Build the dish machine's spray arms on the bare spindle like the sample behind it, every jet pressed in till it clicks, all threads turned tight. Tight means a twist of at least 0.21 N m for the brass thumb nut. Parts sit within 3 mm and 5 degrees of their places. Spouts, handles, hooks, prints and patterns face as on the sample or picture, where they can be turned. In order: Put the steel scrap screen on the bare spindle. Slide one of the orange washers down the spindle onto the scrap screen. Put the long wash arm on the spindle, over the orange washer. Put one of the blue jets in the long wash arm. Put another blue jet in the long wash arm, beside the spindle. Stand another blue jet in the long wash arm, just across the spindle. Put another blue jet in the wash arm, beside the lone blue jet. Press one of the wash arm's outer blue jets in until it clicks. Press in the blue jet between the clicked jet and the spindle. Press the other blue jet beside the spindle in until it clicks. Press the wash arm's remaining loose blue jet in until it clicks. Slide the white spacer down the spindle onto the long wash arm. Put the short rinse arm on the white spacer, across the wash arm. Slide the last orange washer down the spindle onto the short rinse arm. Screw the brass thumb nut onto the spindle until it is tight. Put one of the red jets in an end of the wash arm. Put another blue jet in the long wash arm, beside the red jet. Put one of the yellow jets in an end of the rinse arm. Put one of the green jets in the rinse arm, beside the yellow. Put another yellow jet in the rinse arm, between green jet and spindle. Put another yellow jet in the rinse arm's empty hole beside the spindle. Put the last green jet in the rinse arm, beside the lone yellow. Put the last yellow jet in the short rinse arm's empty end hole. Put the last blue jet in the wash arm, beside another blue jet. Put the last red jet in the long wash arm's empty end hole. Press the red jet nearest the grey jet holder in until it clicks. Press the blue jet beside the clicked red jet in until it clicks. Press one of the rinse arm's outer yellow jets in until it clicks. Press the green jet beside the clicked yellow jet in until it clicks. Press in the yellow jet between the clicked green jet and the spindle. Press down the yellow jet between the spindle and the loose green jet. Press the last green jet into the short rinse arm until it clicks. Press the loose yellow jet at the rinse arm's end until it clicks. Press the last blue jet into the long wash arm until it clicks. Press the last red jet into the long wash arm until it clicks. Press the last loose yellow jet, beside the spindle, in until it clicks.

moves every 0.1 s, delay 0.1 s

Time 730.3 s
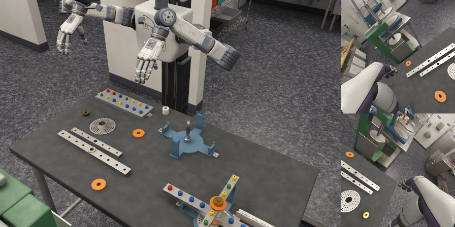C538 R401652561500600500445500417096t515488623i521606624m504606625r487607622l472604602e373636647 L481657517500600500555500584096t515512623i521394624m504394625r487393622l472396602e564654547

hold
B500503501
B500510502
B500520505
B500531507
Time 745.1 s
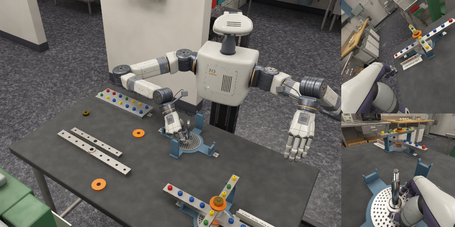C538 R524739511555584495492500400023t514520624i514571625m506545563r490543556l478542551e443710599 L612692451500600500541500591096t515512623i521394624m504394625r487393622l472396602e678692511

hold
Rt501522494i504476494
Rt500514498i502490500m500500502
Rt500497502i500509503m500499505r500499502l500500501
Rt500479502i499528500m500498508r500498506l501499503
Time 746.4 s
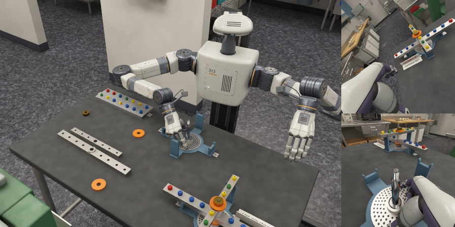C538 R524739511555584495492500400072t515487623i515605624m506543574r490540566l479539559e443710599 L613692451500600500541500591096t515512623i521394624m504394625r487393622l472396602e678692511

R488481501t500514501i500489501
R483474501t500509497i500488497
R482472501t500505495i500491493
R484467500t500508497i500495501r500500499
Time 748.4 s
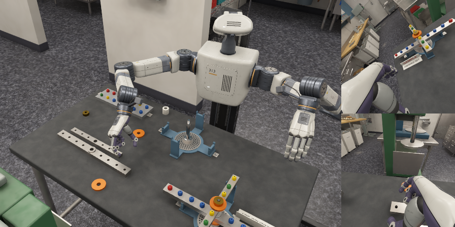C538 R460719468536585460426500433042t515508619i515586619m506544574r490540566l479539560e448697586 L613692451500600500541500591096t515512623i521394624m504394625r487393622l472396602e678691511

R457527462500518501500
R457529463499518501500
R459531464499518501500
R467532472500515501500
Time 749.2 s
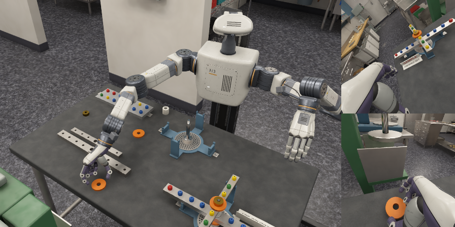C538 R435738448519585451407499462042t515508619i515586619m506544574r490540566l479539560e465703563 L613692451500600500541500591096t515512623i521394624m504394625r487393622l472396602e678691511

hold
hold
R500507500
R500513501e498501501
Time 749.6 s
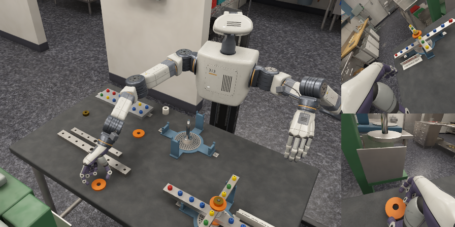C538 R435738448519585450407498462042t515508619i515586619m506544574r490540566l479539560e465704563 L613692451500600500541500591096t515512623i521394624m504394625r487393622l472396602e678691511

R500516502e498505501
R500513501e499505501 L500500500
R500508500e500503499
Re500500499
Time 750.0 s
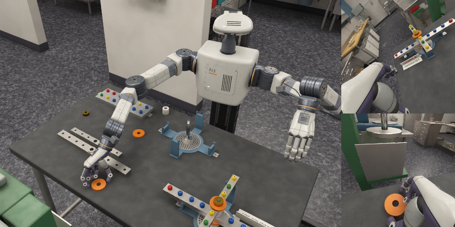C538 R435743448519584450407498462042t516508618i515586619m506544574r490540566l479539560e464705564 L613692451500600500541500591096t515512623i521394624m504394625r487393622l472396602e678691511

hold
Rt498499500
Rt497499500
R501507498t498504493i500495492
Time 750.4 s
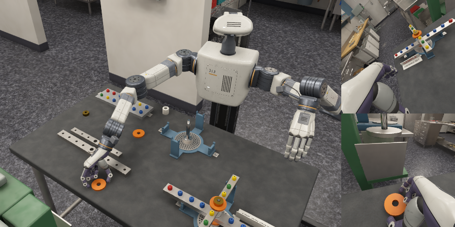C538 R434743448519584450407499462042t517507618i515586619m506544574r490540566l479539560e464705564 L613692451500600500541500591096t515512623i521394624m504394625r487393622l472396602e678692511

R502511495501500501500t498505493
R502513494t498505492i500495492
Rt499506494i501496495
R499508498i501495497
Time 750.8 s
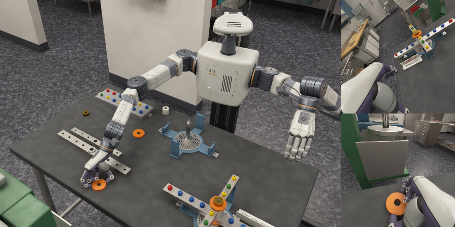C538 R435745447519585450408499462034t517512610i515580610m506544574r490540566l479539560e466706562 L613692451500600500541500591096t515512623i521394624m504394625r487393622l472396602e678692511

Rt498502502i500498501
R498504500t498502502i500496501m500500498r500500498l500500498
Rm500500497r500500497l501500497
R499504501t498504499i501495498m500500497
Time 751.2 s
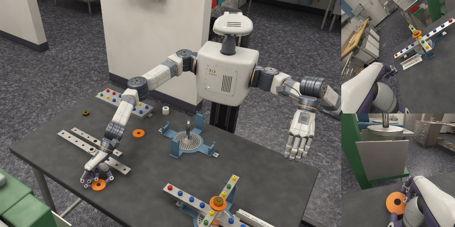C538 R435745447519585450407498462032t517514610i515580610m506544573r490540565l478539559e466706562 L613692451500600500541500591096t515512623i521394624m504394625r487393622l472396602e678692511

R499502502m500500497r500500497l501501497
R499500502
R499498501m500500497r500500497l500500498
R499495500m500500497l500500498
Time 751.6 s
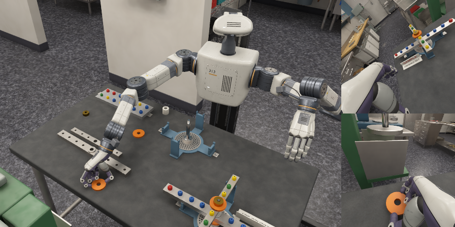C538 R435745447519585451407499462032t516514609i516579609m506544569r490540562l479540555e466706562 L613692451500600500541500591096t515512623i521394624m504394625r487393622l472396602e678692511

R499491500
R502487501m500501498r500501498l500501499
R504484504500499500500
R512481509500496500500
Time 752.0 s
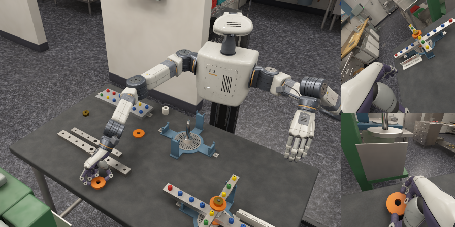C538 R435742448519585451407498462032t515514609i516579609m506544566r490540559l479540554e465705563 L613692451500600500541500591096t515512623i521394624m504394625r487393622l472396602e678692511

R522480517500492500500t501504500i500496499m500500499r499501499l500501499
R533479525500488500500
R539479531500485500500
R543478533500484499500
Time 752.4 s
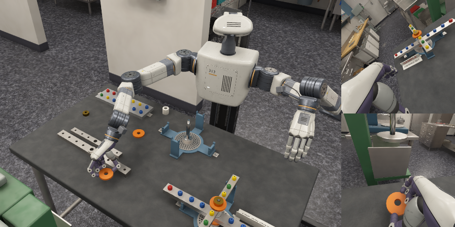C538 R444734454523585453412498452033t516514609i516579609m506545565r490542558l478541553e458702570 L613692451500600500541500591096t515512623i521394624m504394625r487393622l472396602e678692511

R545479533500483499500e479495529
R545481533500483499500t500503497i501497498e482493527
R545482533501483500500t500500497i501495499m500499509r500499508l501498507e485493525
R538486529501486500500t500501498i501495500e489495519
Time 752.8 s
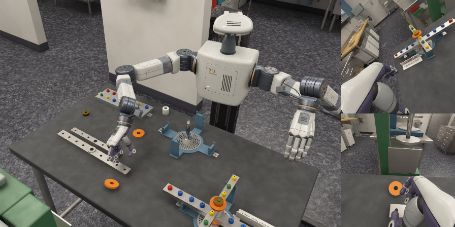C538 R462727466533585459424498435025t516519608i517574607m506544565r490541558l478541553e450701582 L613692451500600500541500591096t515512623i521394624m504394625r487393622l472396602e678691511

R522491516t500504500i500496501
R508498505500496499500i500496500
Ri500495500
Rt501502500i501495500
